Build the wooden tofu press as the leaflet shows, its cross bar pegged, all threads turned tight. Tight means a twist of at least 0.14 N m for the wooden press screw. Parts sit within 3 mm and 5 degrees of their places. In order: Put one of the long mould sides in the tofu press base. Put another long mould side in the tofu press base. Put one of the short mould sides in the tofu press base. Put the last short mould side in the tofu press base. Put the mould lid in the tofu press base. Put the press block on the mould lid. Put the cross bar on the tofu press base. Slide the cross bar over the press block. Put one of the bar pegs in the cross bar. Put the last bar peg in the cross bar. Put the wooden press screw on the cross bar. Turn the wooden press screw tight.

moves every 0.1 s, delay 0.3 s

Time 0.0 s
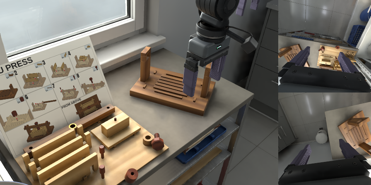C537 R613609531500600500425500434094e697585523 L542605394500600500425500434094e575467386

hold
B501503499
B502511496
B504521491
B506532487
B509541483
B510549480
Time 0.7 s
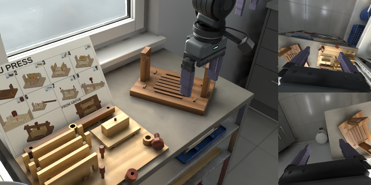C537 R611609530500600500425500434094e696585522 L539605394500600500425500434094e573467386

B512555478
B513559476
B513562474
B513563474
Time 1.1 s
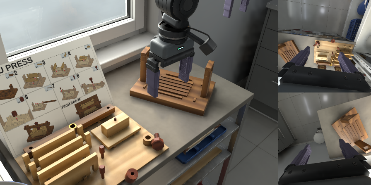C537 R597609524500600500421500439094e683585513 L518605393500600500421500439094e554467383

B514563474
B513561475
B512556477
B511550479
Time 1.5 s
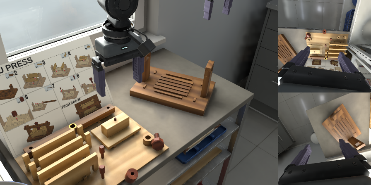C537 R574610517500600500416500446094e656585496 L484605393500600500416500446094e515467380

B509543482
B507534486
B505525490
B503514494
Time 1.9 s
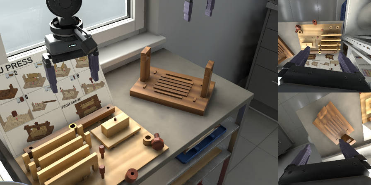C537 R558609513500600500413500451094e642585489 L461605395500600500413500451094e494467380

hold
hold
hold
hold
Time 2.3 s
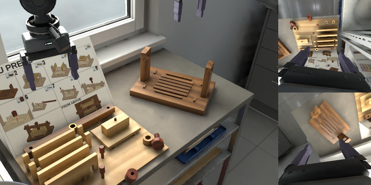C537 R551609512500600500412500453094e632585484 L450605396500600500412500453094e481467380

hold
hold
hold
R501502502501499500500
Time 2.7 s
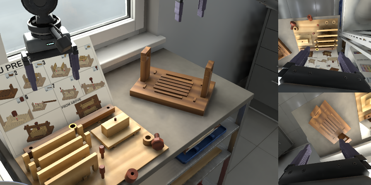C537 R552609512500600500412500453094e632585484 L451605396500600500412500453094e481467380

R502507507502498501500
R504512514504496502500
R506517519506493503500
R509523524507491504500
R512527528509489504500
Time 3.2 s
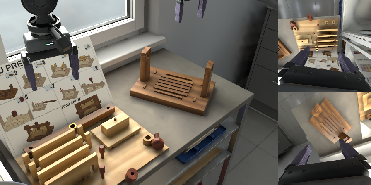C537 R553612515499600503413500450094e634586485 L451605396500600500412500453094e481467380

R514529531510486504500
R517531533511483505500
R520531532512481506500
R523531530512479506500e539502500
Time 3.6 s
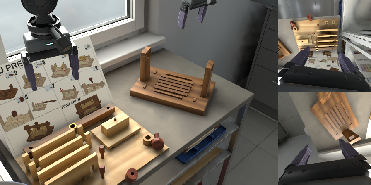C537 R557624528491598515423503436094e645588486 L451605396500600500412500453094e481467380

R525531527512476506500e542500502
R528529522511474506500e544498502
R531527515510473506500
R534523509509472506500
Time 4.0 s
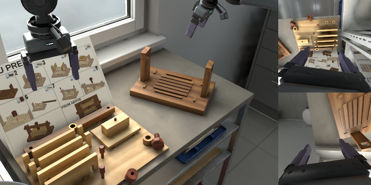C537 R566636540478594526443510418094e657589486 L451605396500600500412500453094e481467380

R536519503508472507500
R537515496506472507500e543487501
R539510490504472507500e540485501
R539505486503473508500e538483502
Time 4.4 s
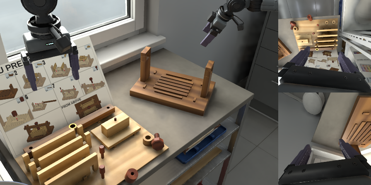C537 R582648546455586525485521403094e682585488 L451605396500600500412500453094e481467380

R539500484502476508500e535482503
R538496481500478508500e532482504
R536493480499480508500e528482505
R533490481498482507500e524482505
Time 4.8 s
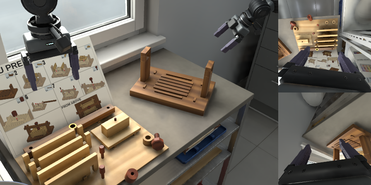C537 R597651541441580510519526405094e695580488 L451605396500600500412500453094e481467380

R530488483498485507500e519483505
R525488486497488506500e516486504
R521490488497490505500
R516491492498493504500
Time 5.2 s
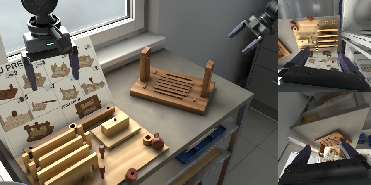C537 R614646532431571488544529415094e710570490 L451605396500600500412500453094e481467380

R511493494499495503500
R505497496
hold
hold
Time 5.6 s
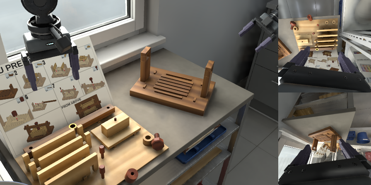C537 R622643528429567479551529419094e714566491 L451605396500600500412500453094e481467380

hold
L500505500500503500460
L499511501500507500460
L498518502500512500460
L497523502500516500500
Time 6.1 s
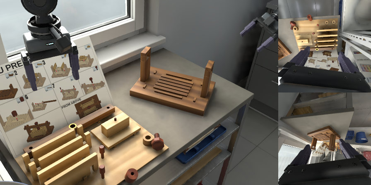C537 R622642527429566478552530420094e715565491 L451605396500600500411500454094e480468380

L496526502500517500460
L496526502500517500460
L497526502500518500500
L497526503500518501500
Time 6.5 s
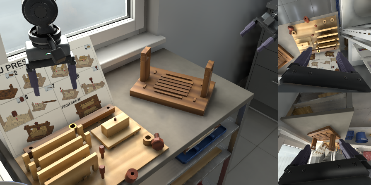C537 R622642527429566478552529420094e715565491 L450613397500600500405500470074e477474381

L497526502500517501500
L497526502500518500500
L496526503500518500500
L496526503500517500500
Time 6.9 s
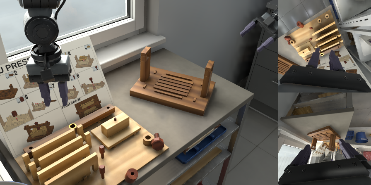C537 R622642527429566478552529420094e715565491 L448626398500600500400500500034e473488380

L496526503500517501500
L497526502500518501500
L497526502500518500500
L496526502500518500500
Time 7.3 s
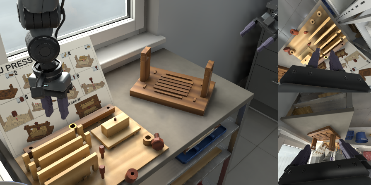C537 R622642527429566478552529420094e715565491 L446638399501600500404500527034e472502378

L496526503500518501500
L496526503500517501500
L496525502500517500500
L497525502500516500500
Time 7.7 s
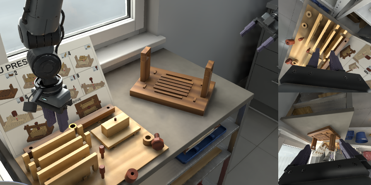C537 R622642527429566478552529420094e715565491 L445648400500600500413500550034e473513376

L499523502500511501500
L500519501499506501500
L499510500500503500500
L499503500500501500500
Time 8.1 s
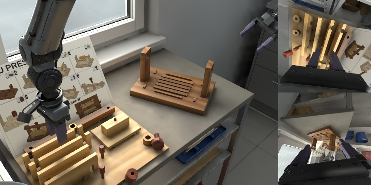C537 R622642527429566478552529420094e715565491 L443660401500600500429500571034e476527376

hold
hold
hold
hold
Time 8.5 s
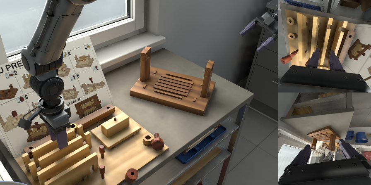C537 R622642527429566478552529420094e715565491 L443665401500600500434500575034e477533377

L500506500
L501513500
L501518500
L500520500500499500500
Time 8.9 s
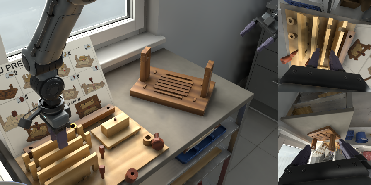C537 R622642527428566478552529420094e715565491 L443666401500600500434500575034e478534378

L500518501
L500514500
L499507500
L499502500
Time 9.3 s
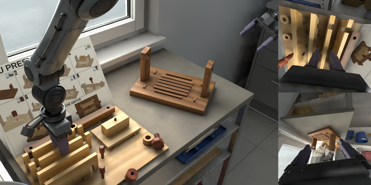C537 R622642527429566478552529420094e715565491 L444674401500600500433500574034e480543380

hold
hold
hold
hold
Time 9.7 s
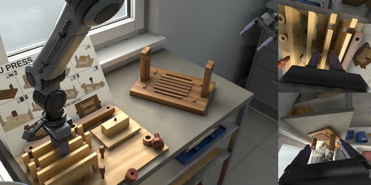C537 R622642527429566478552529420094e715565491 L443676402500600500433500574034e481545381

L500500500500500500466
hold
hold
hold
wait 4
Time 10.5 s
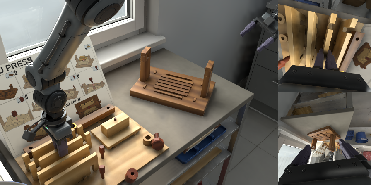C537 R622642527429566478552529420094e715565491 L443676402500600500433500574011e481545381

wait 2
L500489500
L501477501
L504463504500502500500
L512456511500505500500
L522461520499508500500
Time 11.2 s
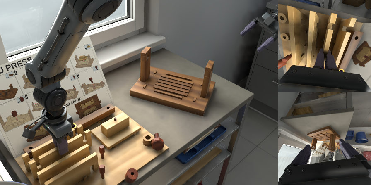C537 R622642527429566478552529420094e715565491 L444671402500600500433500574011e479539379

L531471528499511500500
L536483533499512500500
L539493535498513500500
L539498536498514500500
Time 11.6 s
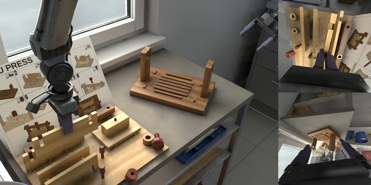C537 R622642527428566478552529420094e715565491 L451656408499600499440500580011e475524376

L539499537499514500500
L539500537499514501500
L540500536499514501500
L540500536499513501500
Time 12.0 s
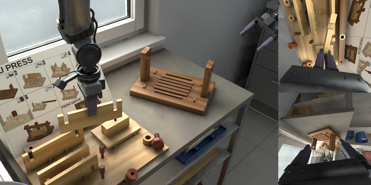C537 R622642527429566478552529420094e715565491 L468653424498600497458502591011e475525377

L539499537498513501500
L539499537498514500500
L539500537499514500500
L539500536499514501500
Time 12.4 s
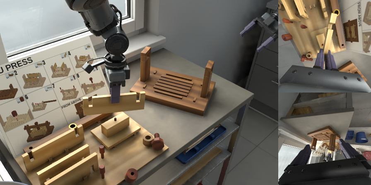C537 R622642527429566478552529420094e715565491 L485653440495600496478503598011e477538382

L540500537498514501500
L540500537498514501500e515530543
L539499537499513501500e510519550
L539499536499513501500e507510557
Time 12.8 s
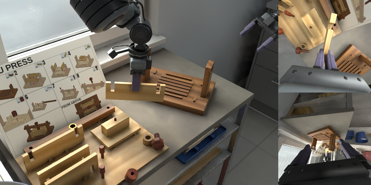C537 R622642527429566478552529420094e715565491 L505652459493600495503506600011e484558398

L539499536498514501500e508504561
L539500536498514500500e512500562
L537503534498513500500e514497559
L528513526499510501500e514496547
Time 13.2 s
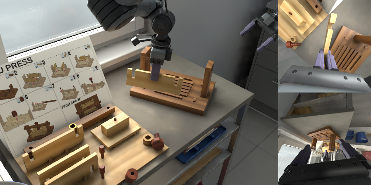C537 R622642527429566478552529420094e715565491 L521652474491599494522507597011e487563415

L518522517500506501500e513497532
L509523508500503500500e509500515
R500500500 L503519503
L500511500
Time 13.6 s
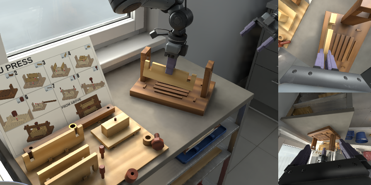C537 R622642527429566478552530420094e715565491 L535656487488599494538510592011e493562441

hold
hold
hold
hold
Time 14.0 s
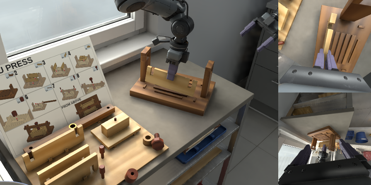C537 R622642527429566478552529420094e715565491 L536663488488599494540510591011e496563445

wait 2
L500505500
L501510500
L501510500
L501506500
L503503501
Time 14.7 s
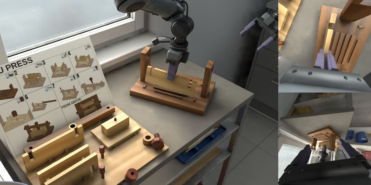C537 R622642527429566478552529420094e715565491 L536665488488599494540510591011e497564445

L505501502500500499500
L503502500503500497500
L499504498506500494500
L498505497505500493500
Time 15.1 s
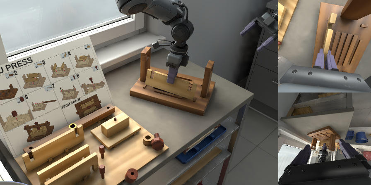C537 R622642527429566478552529420094e715565491 L537667488488599494540510591011e498565445

L498505498502500494500
L498504500501500496500
L499503500500500497500
L499502500
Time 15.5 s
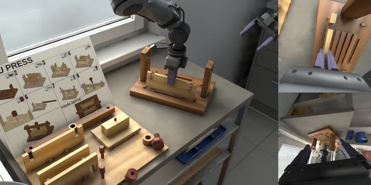C537 R622642527428566478552529420094e715565491 L537669488495600500540502591011e494564440

hold
hold
L500500500500500500523
hold
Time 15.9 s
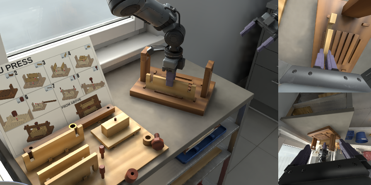C537 R622642527429566478552529420094e715565491 L536670488500600500540500592011e493563438

hold
hold
hold
hold
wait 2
